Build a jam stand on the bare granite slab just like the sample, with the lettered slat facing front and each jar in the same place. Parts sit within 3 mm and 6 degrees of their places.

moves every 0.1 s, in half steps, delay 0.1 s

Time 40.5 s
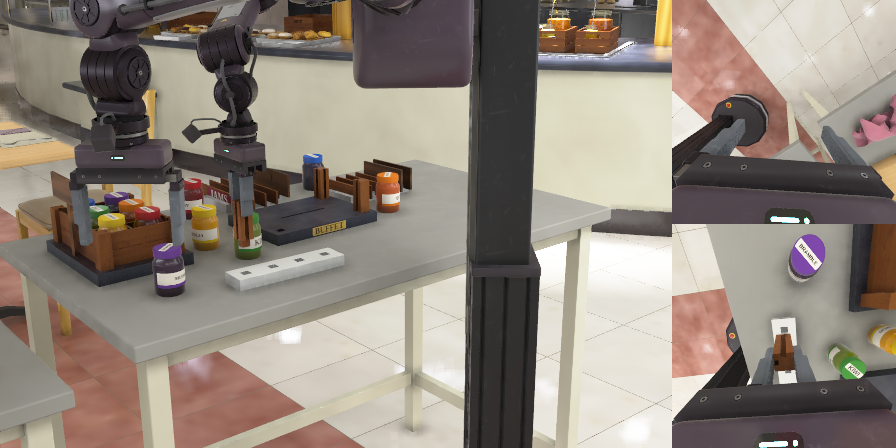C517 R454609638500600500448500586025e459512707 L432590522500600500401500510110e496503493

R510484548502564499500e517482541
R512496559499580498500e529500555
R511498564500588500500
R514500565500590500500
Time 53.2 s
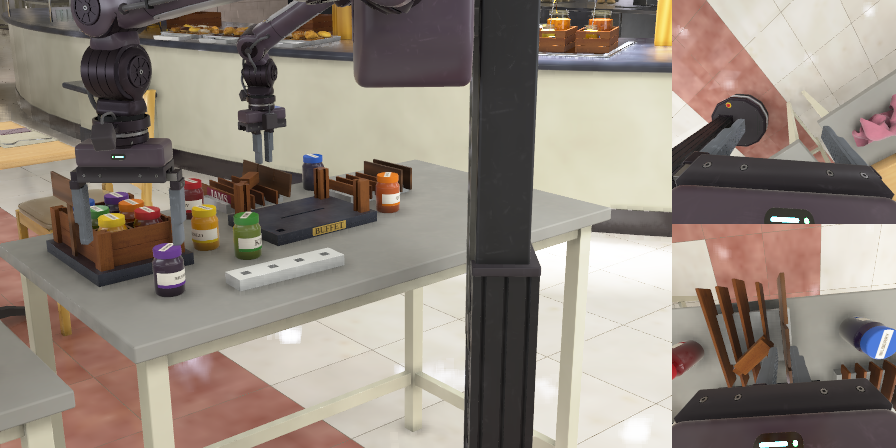C517 R453626786500600500580500560017e505517748 L432590523500600500401500510110e496502493

hold
hold
hold
hold
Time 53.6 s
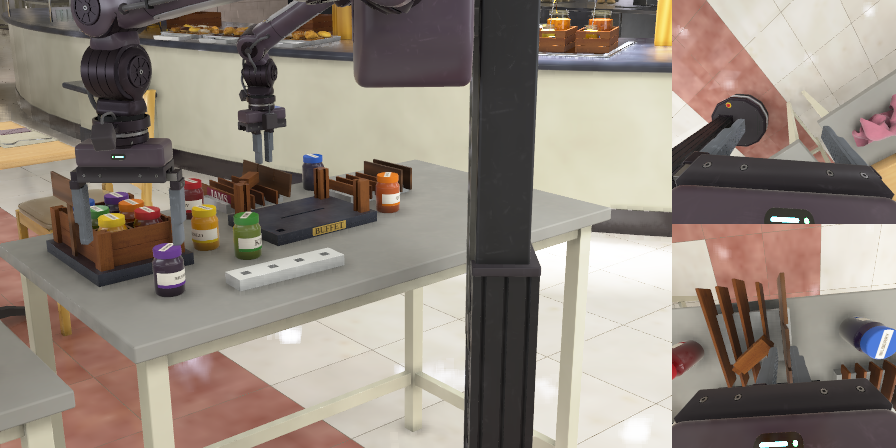C517 R453626786500600500580500560017e505517748 L432590523500600500401500510110e496502493

hold
hold
hold
hold
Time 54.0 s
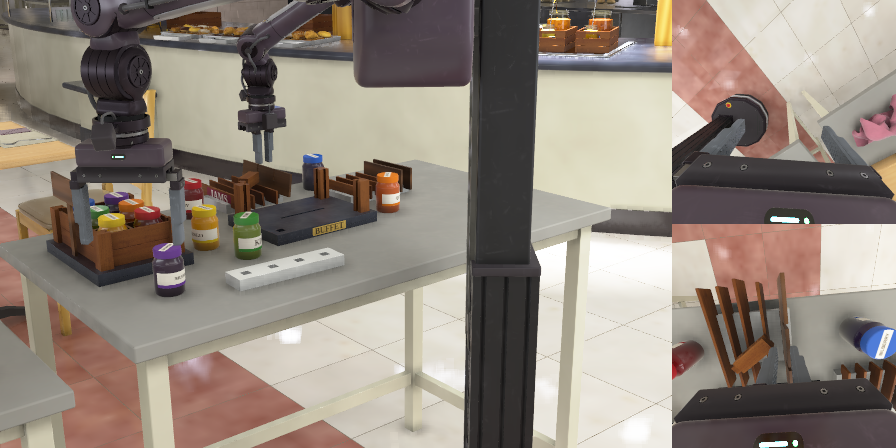C517 R453626786500600500580500560017e505517748 L432590523500600500401500510110e496502493

hold
hold
hold
hold
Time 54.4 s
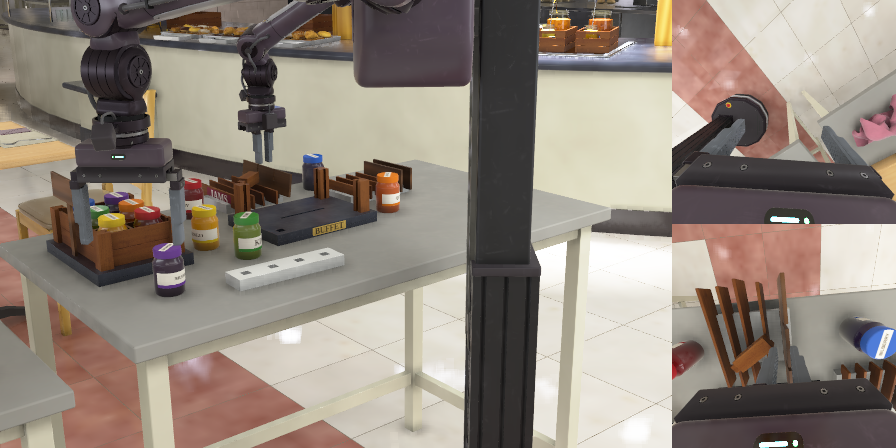C517 R453626786500600500580500560017e505517748 L432590523500600500401500510110e496502493

hold
hold
hold
hold
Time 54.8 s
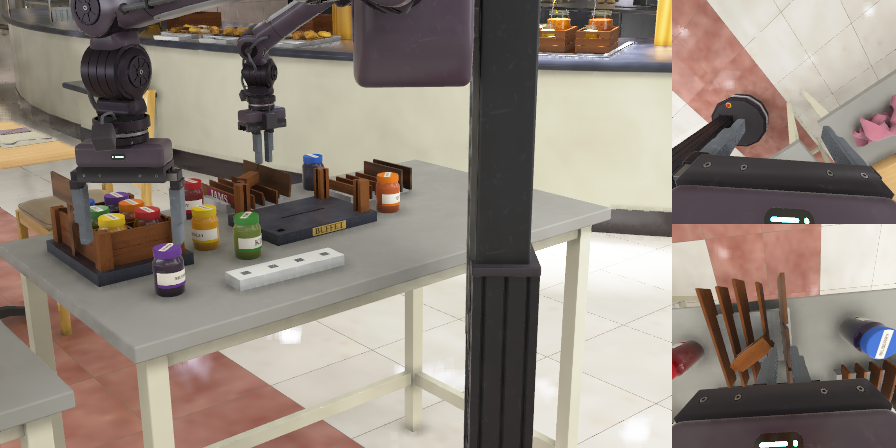C517 R453626786500600500580500560017e505517748 L432590523500600500401500510110e496502493

hold
hold
hold
hold
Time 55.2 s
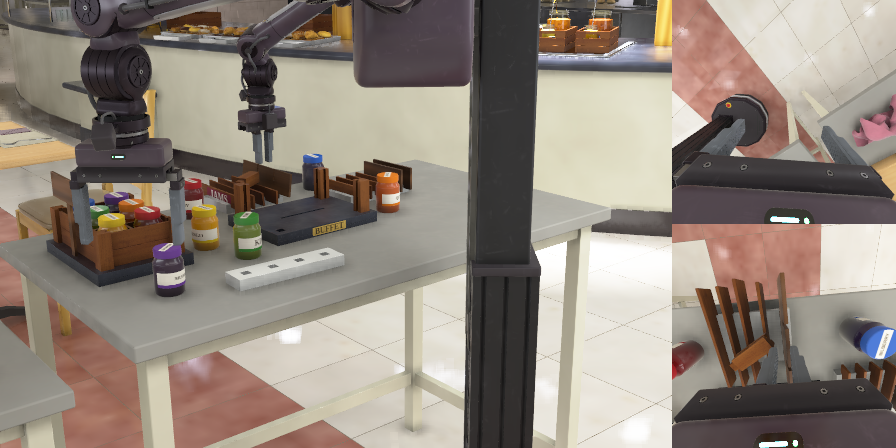C517 R453626786500600500580500560017e505517748 L432590523500600500401500510110e496502493

hold
hold
hold
hold
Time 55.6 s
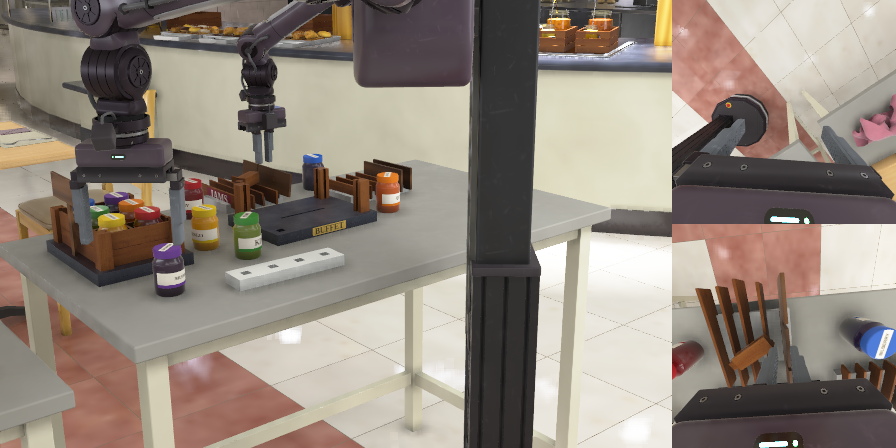C517 R453626786500600500580500560017e505517748 L432590523500600500401500510110e496502493

hold
hold
hold
hold
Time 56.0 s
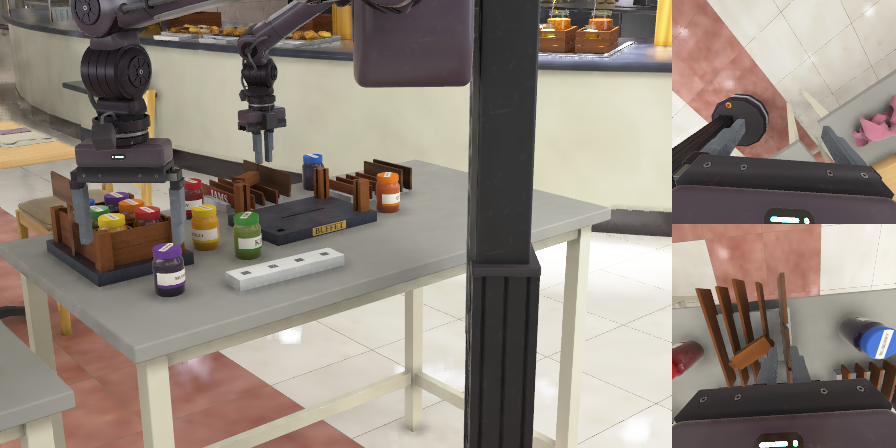C517 R453626786500600500580500560017e505517748 L432590523500600500401500510110e496502493

hold
hold
hold
hold
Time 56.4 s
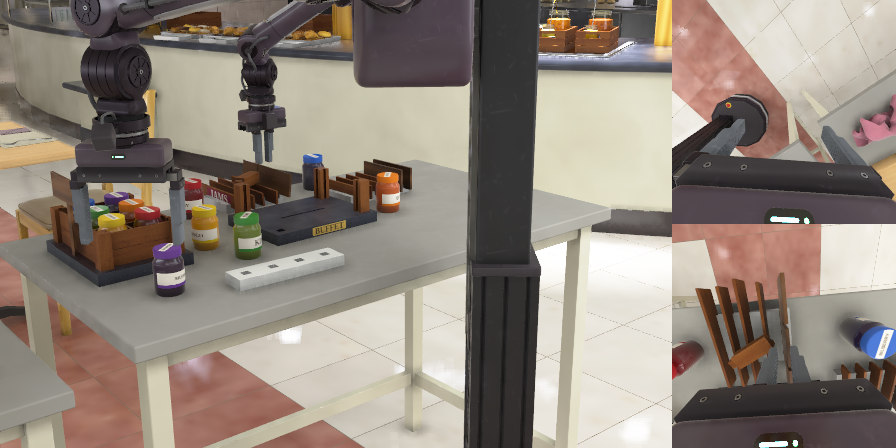C517 R453626786500600500580500560017e505517748 L432590523500600500401500510110e496502493

hold
hold
hold
hold
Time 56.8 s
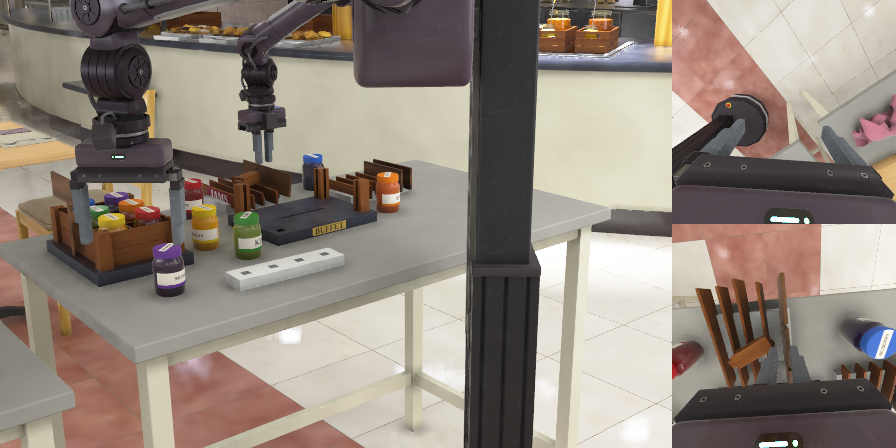C517 R453626786500600500580500560017e505517748 L432590523500600500401500510110e496502493

hold
hold
hold
hold
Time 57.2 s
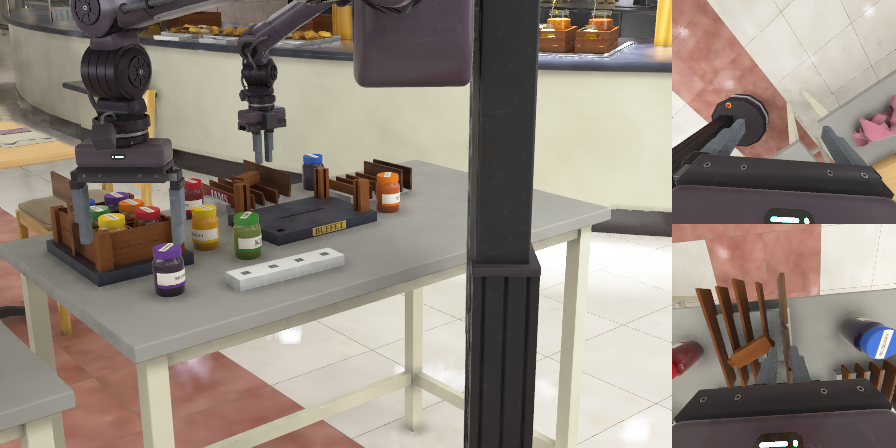C517 R453626786500600500580500560017e505517748 L432590523500600500401500510110e496502493

hold
hold
hold
hold
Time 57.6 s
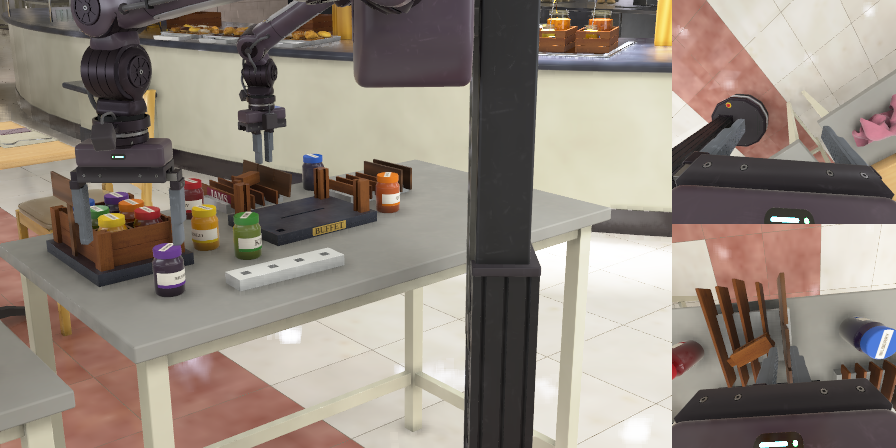C517 R453626786500600500580500560017e505517748 L432590523500600500401500510110e496502493

hold
hold
hold
hold
hold
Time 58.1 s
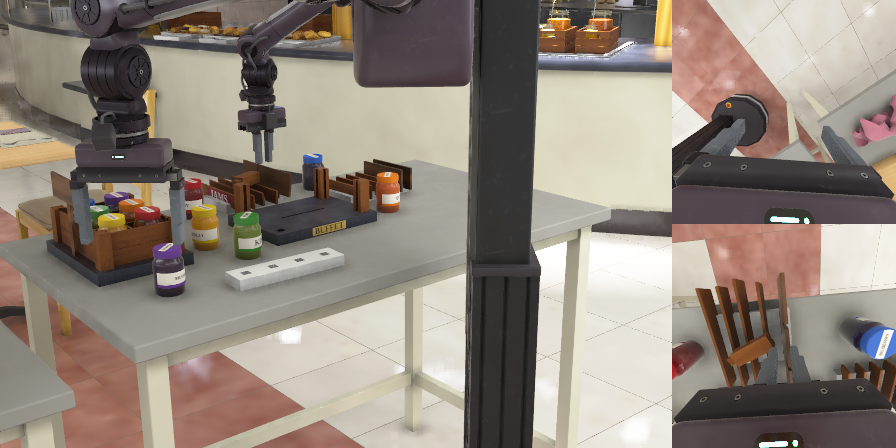C517 R453626786500600500580500560017e505517748 L432590523500600500401500510110e496502493

hold
hold
hold
hold
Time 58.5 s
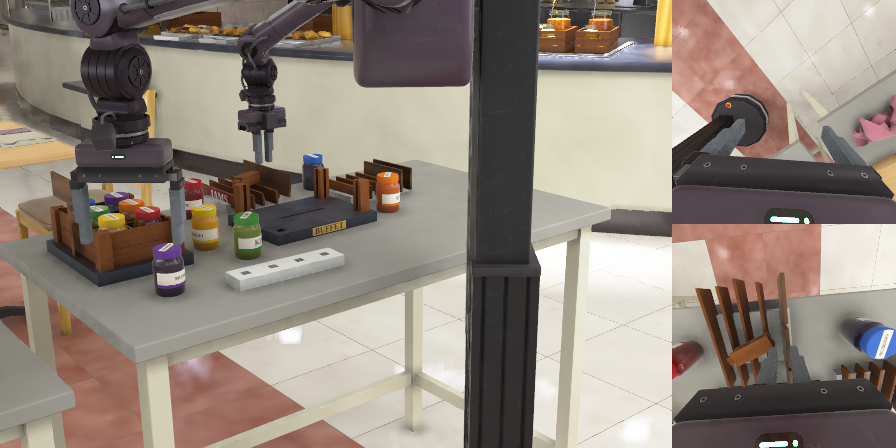C517 R453626786500600500580500560017e505517748 L432590523500600500401500510110e496502493

hold
hold
hold
hold
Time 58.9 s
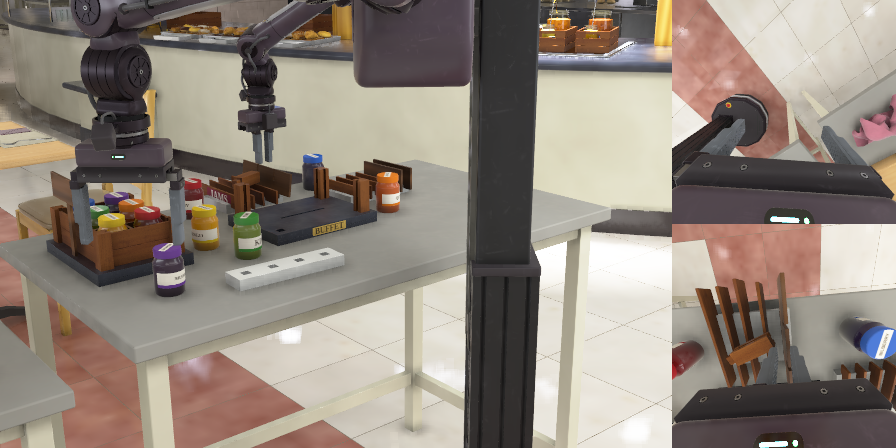C517 R453626786500600500580500560017e505517748 L432590523500600500401500510110e496502493

hold
hold
R502488499499504498531
R501480497496512498500
R497486492487532494500
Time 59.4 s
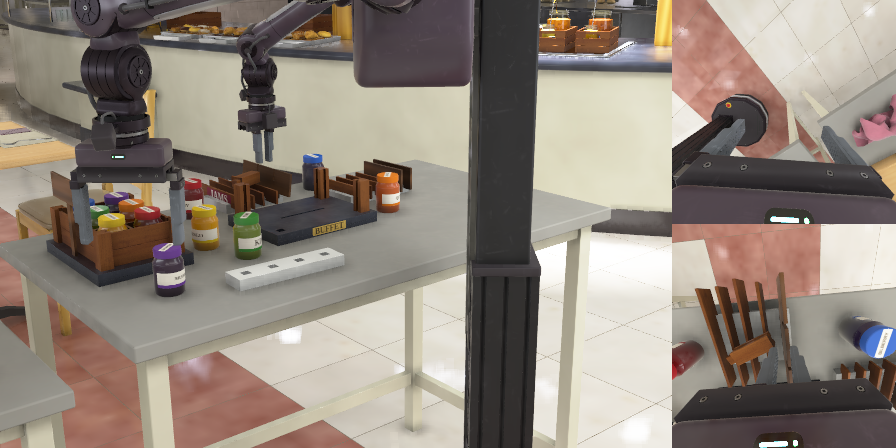C517 R453624786501600499582500558017e504517748 L432590523500600500401500510110e496502493

R496496486479554490500
R492500484473564489500e408546447
R489498483471566492500e419550445
R482492483470570498500e459544462
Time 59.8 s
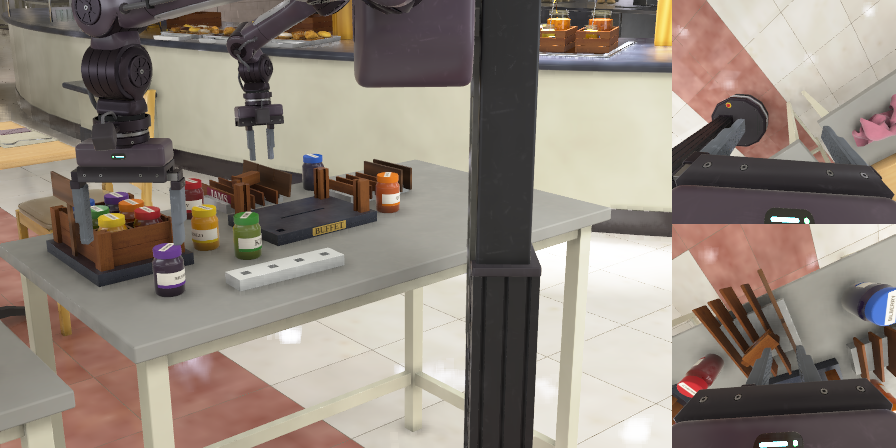C517 R451624784503598481598500520048e489525739 L432590523500600500401500510110e496503493

R484492482465576501500e495538484
R486492483466574506500e520520506
R486494485470568510500e531510515
R487502492479552509500e523514509
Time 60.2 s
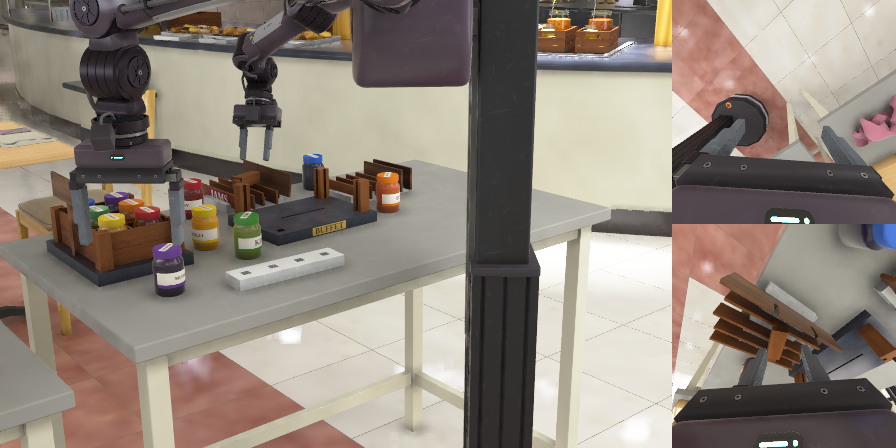C517 R446622781481589459591500459048e491530739 L432590523500600500401500510110e497503493

R492512495489528505500e512518500
R498512497e502514496
R501504497499502503500
hold
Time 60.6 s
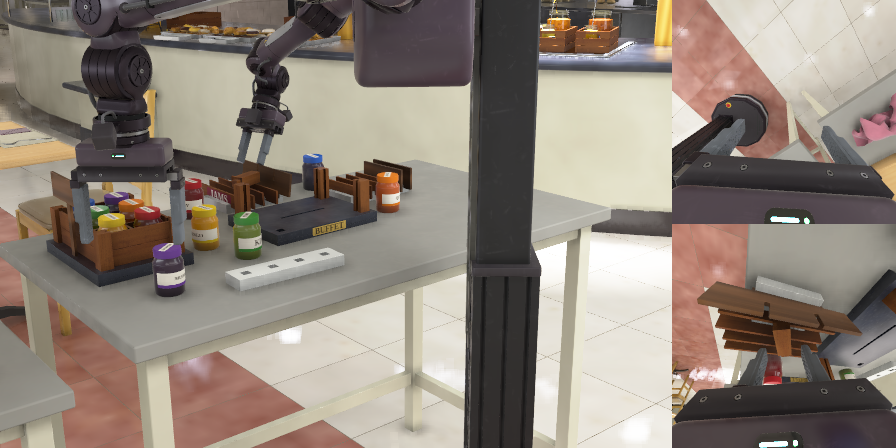C517 R445625780474586457585500448048e493533739 L431590523500600500401500510110e496502493

hold
hold
hold
hold
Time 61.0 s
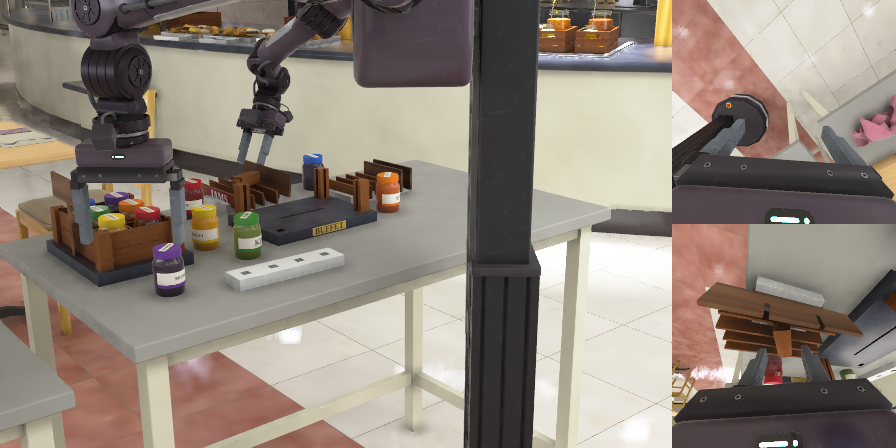C517 R445625780473586457585500448048e493533739 L432590523500600500401500510110e496503493

R501496494
hold
hold
R504498495
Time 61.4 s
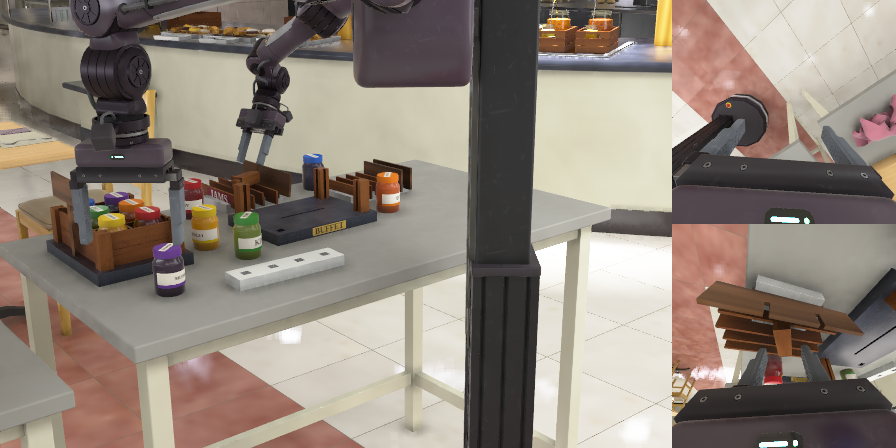C517 R445625780473586457585500448048e493532739 L432590523500600500401500510110e496503493

R502508496
R503518498
R502530496e502522492
R502538499502500499500e505528490
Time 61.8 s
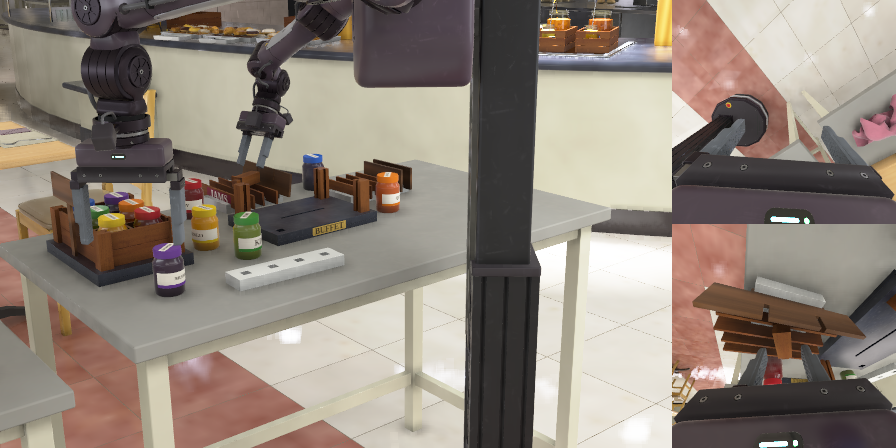C517 R445629780473586457585500448048e494535738 L432590523500600500401500510110e496503493

R502532499e503530486
R503522498500500500467e502524489
R502510496e502512496
R502502496e502502499
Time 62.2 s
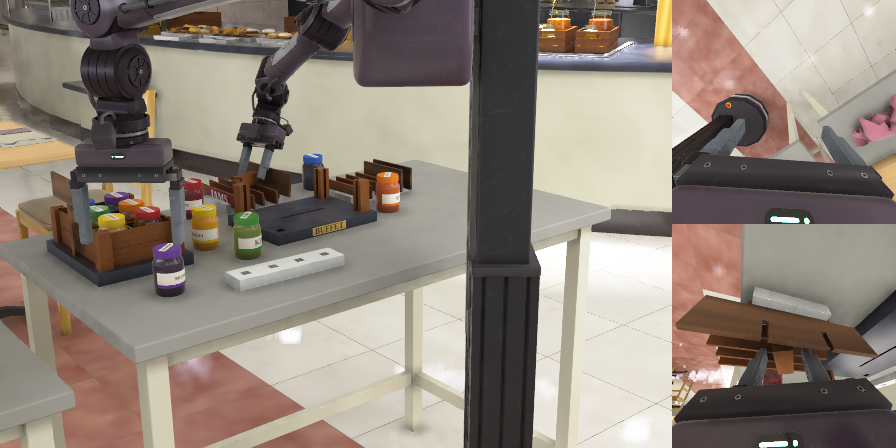C517 R445635780474587457585499448048e495540736 L432590523500600500401500510110e496503493

Re500498500
R503498498
hold
R502498496
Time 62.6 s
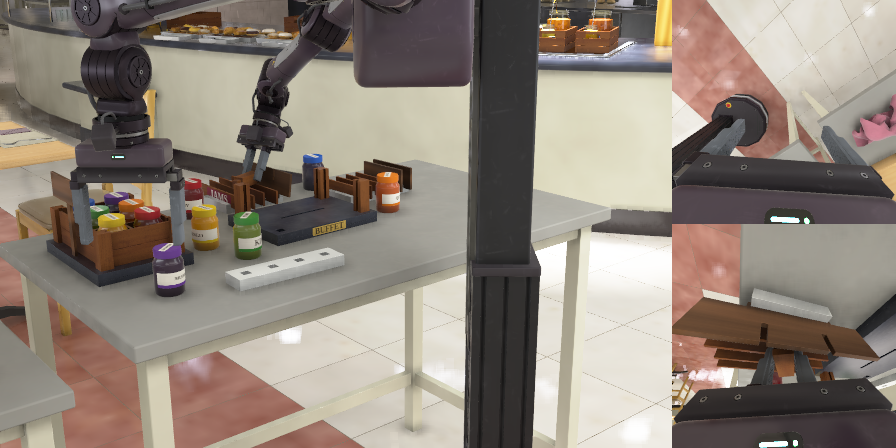C517 R445635780474586457585500448025e495540736 L432590523500600500401500510110e496503493

hold
hold
hold
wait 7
R503488498
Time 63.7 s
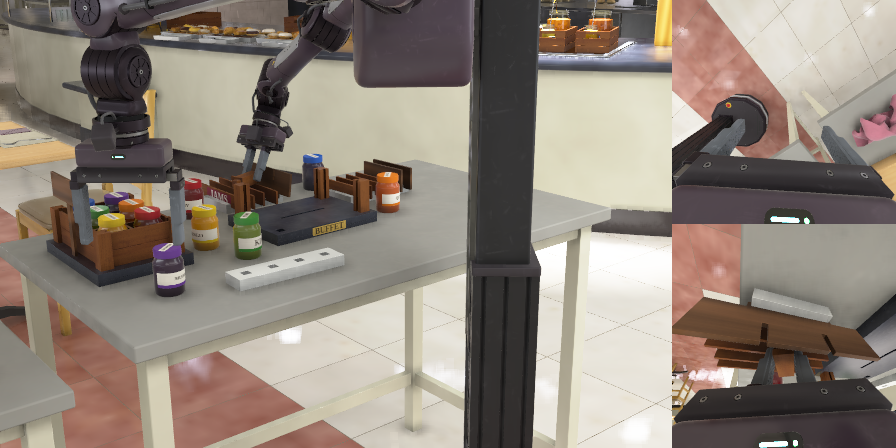C517 R445635780474587457585500448025e495540736 L432590523500600500401500510110e496503493

R503474498502500499500
R512444500506500498500
R529420498509496496500
R562414496517492489500
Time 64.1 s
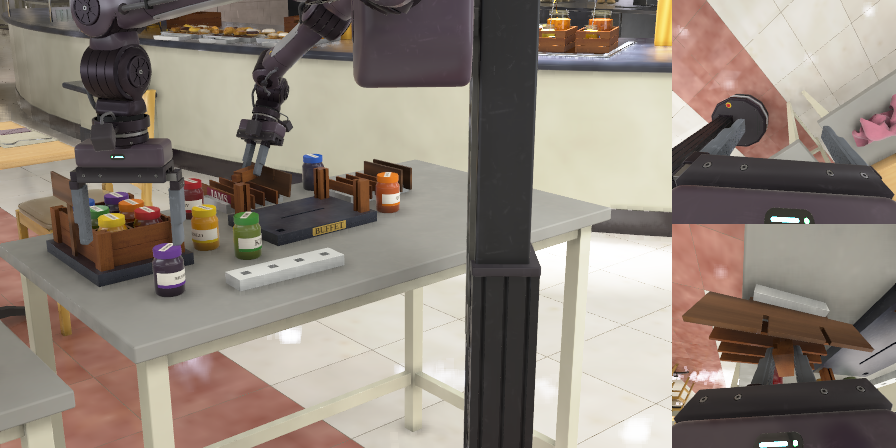C517 R446627780475588460585501448025e501525745 L431590523500600500401500510110e496503493

R587420494525488484500
R603434493531484482500
R614452495537480480500
R619472499542480480500e616476498 Le493496504
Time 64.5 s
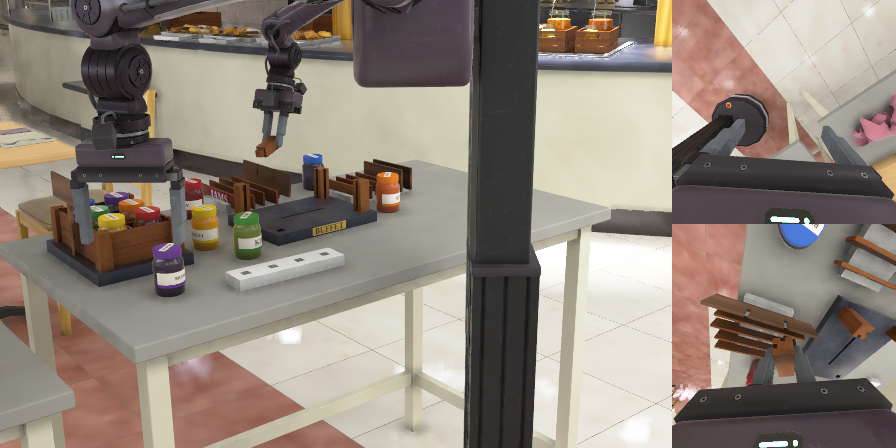C517 R465611780489597478590501457025e529510752 L432590523500600500401500510110e496503493

R618488502543482482500e605476489 Le495496503
R616498503544482483500
R615498501543482486500
R615496501545482488500
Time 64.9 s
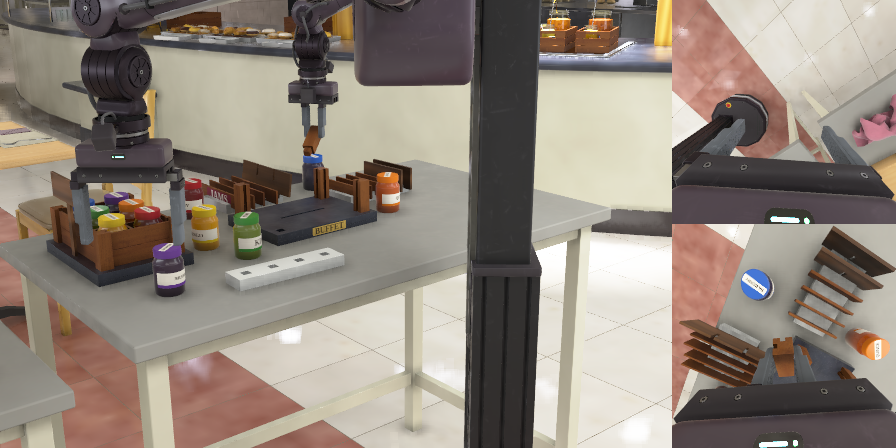C517 R491609780503599511596500472025e552504748 L432590523500600500401500510110e496502493

R617496500546482489500
R614494500545480492500e579460453
R613494501546480494500e572452446
R598498500540484495500e550454456
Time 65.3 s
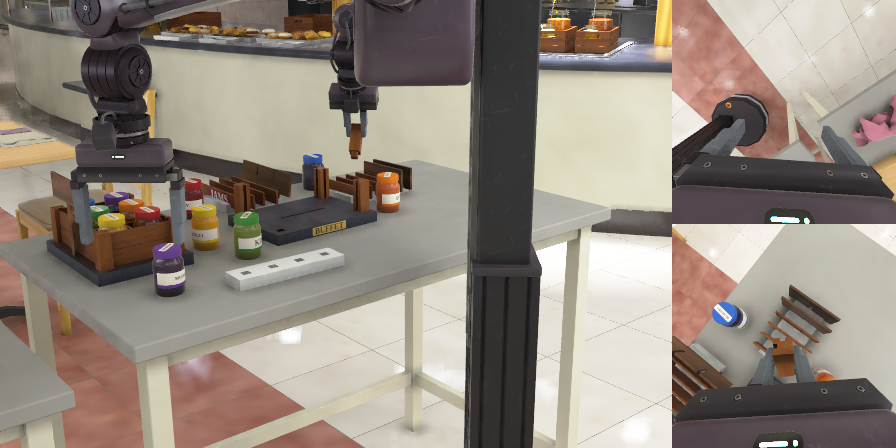C517 R516608781506589545599500486025e570495737 L432590523500600500401500510110e496503493

R578504499532488498500e523462473
R567512500529488498500e497470492
R563516502528490499500e474484512
R556522502524490501500e460500531
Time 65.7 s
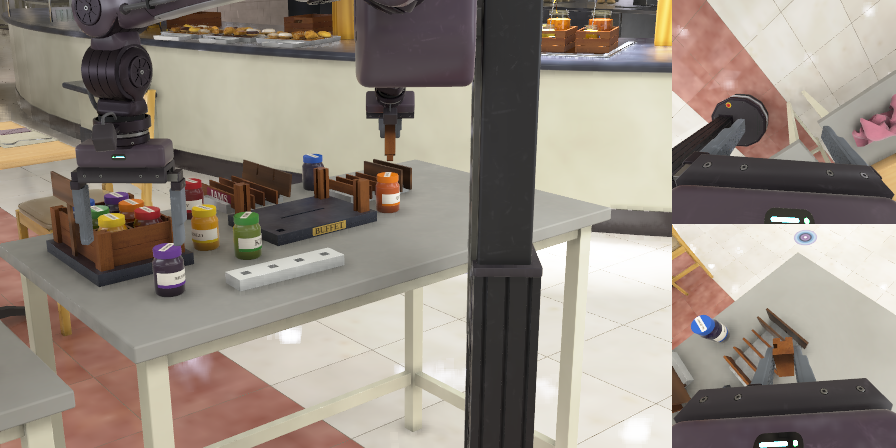C517 R535611781502574568600500497025e571488735 L432590523500600500401500510110e496503493

R552528502522492500500e431522552
R549532502520492501500e399544566
R547530503520492501500e378572565
R544534502523492502500e370602554
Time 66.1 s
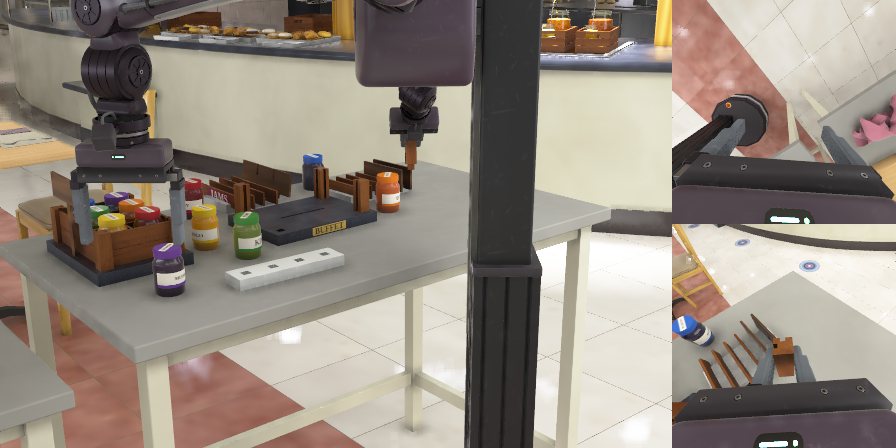C517 R545617781498564577600500503025e550497748 L432590523500600500401500510110e496502493

R545544499521492503500
R544550498520492501500
R534544494514496503500
R516530495507498503500e488556489
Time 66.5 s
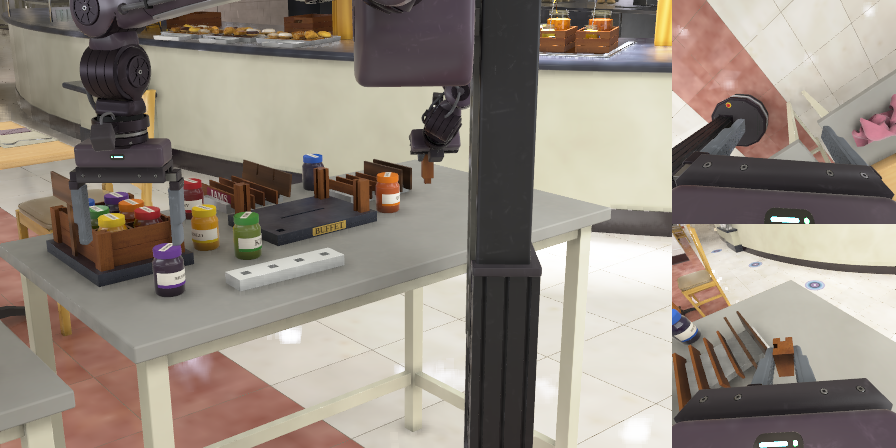C517 R555627781491551586600500510025e531524750 L432590523500600500401500510110e496502493

R505516497503500501500
hold
hold
hold
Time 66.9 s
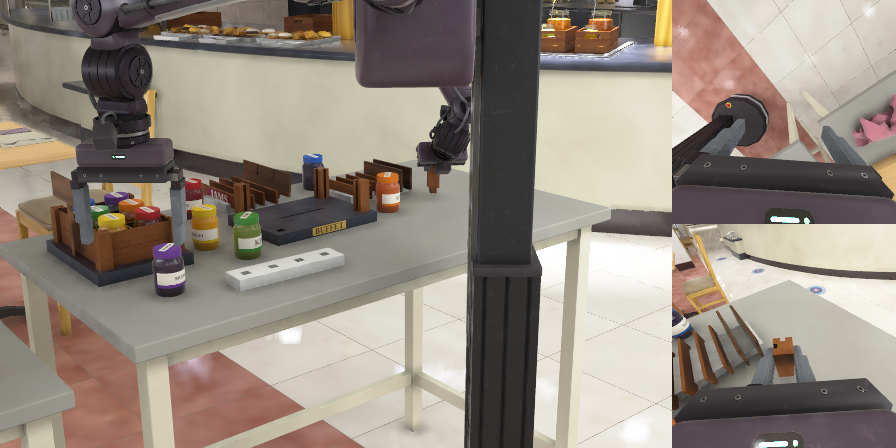C517 R556629781491550586600500510025e531527750 L432590523500600500401500510110e496503493

hold
hold
R503500501
R501502502
